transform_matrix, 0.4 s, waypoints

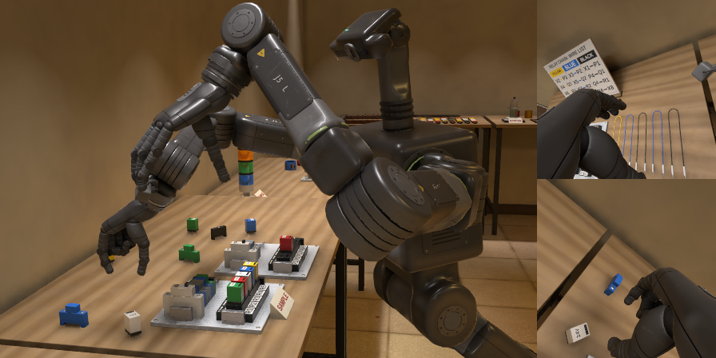R 578 -24 122, 0 0 -100, 89 -45 0, 31, tips 15 15 124, 15 79 125, 6 44 74, -10 40 66, -21 39 59. L 486 234 337, 0 0 -100, -100 0 0, 96, tips 15 12 123, 21 -106 124, 4 -106 125, -13 -107 122, -28 -104 102. Base. Camera 574 1070 502, -24 -95 -20, -97 25 -3
right matrix: 0.447 0.894 0.002 0.578 0.894 -0.447 -0.002 -0.024 -0.001 0.003 -1.000 0.122; gripper: 0.031; thumb: 0.015 0.015 0.124; index: 0.015 0.079 0.125; middle: 0.006 0.044 0.074; ring: -0.010 0.040 0.066; little: -0.021 0.039 0.059
left matrix: 0.001 -1.000 0.000 0.486 -1.000 -0.001 -0.003 0.234 0.003 0.000 -1.000 0.337; gripper: 0.096; thumb: 0.015 0.012 0.123; index: 0.021 -0.106 0.124; middle: 0.004 -0.106 0.125; ring: -0.013 -0.107 0.122; little: -0.028 -0.104 0.102
base: 0.000 0.000 0.000

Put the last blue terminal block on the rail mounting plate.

right matrix: 0.484 0.875 0.000 0.660 0.875 -0.484 0.003 -0.055 0.002 -0.001 -1.000 0.112; gripper: 0.032; middle: 0.006 0.044 0.073; ring: -0.010 0.040 0.065; little: -0.021 0.040 0.059
left matrix: 0.001 -1.000 -0.001 0.487 -1.000 -0.001 -0.004 0.234 0.004 0.001 -1.000 0.337
